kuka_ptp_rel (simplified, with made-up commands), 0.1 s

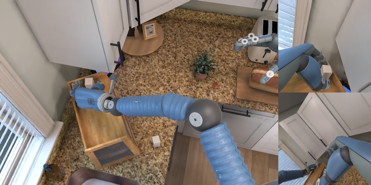R joints 127 71 60 132 24 11 -27, 592 -102 612, 9 96 -25, 99 -5 15, 154, tips 26 -17 196, 37 167 199, 7 168 200, -22 168 194. L joints 117 -6 -34 77 -26 15 123, 992 516 355, 73 -27 -63, -34 -94 0, 62, tips 27 -31 198, 42 -119 200, 11 -118 199, -18 -65 106. Torso joints 486. Camera 194 585 1542, 46 -20 -87, -47 -88 -5

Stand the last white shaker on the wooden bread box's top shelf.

R: PTP_REL {A1 0.04, A2 0.04, A3 -0.02, A4 0.06, A5 0.01, A6 0.02, A7 -0.01}
L: PTP_REL {A1 1.59, A2 -0.22, A3 -0.10, A4 2.50, A5 -0.21, A6 1.14, A7 -0.45}
L: GRIP(62.0)
